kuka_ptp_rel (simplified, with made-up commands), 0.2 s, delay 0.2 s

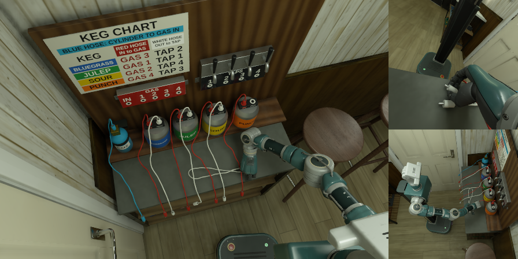R joints 59 -4 -96 35 -81 92 49, 452 41 773, -3 -11 -99, -99 14 1, 10, tips 15 36 123, 23 60 125, 6 61 123, -10 42 57, -22 42 52. Torso joints 794. Base. Camera 100 344 2057, 42 -2 -91, -5 -100 0

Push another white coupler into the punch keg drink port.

PTP_REL {A1 1.42, A2 4.36, A3 0.95, A4 5.75, A5 0.92, A6 0.51, A7 1.12}
GRIP(0.0)
